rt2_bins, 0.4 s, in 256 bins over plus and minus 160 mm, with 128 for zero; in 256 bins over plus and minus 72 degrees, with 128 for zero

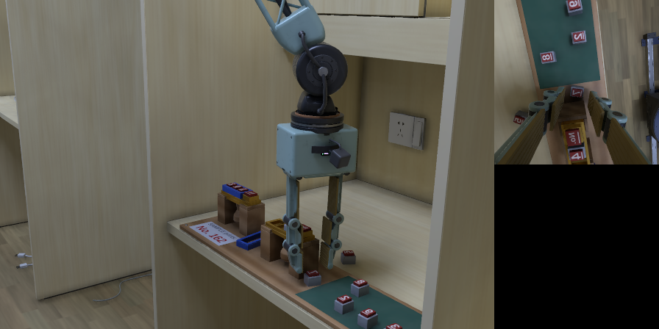R 727 -463 814, 0 0 -100, -96 28 0, 46. Camera 81 -1208 1258, 54 80 -27, 83 -56 0

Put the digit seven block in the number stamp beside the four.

0 128 128 115 128 128 128 188
